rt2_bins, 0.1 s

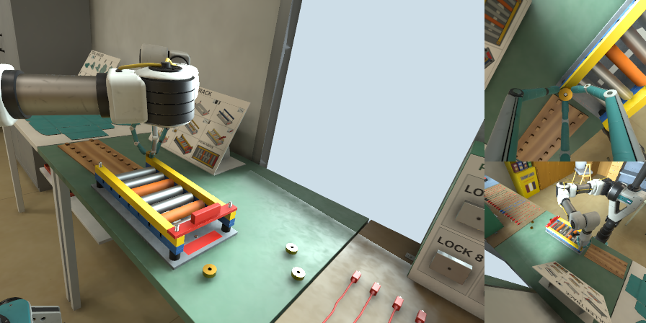R 523 -2 88, 0 0 -100, -95 -33 0, 27, tips 0 -20 198, 17 11 199, -17 10 198. Base. Camera 195 -814 453, 62 68 -38, 77 -61 16

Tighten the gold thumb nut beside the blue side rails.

0 128 128 128 128 128 171 219 128 128 128 128 128 128 128 128 128 128 128 128
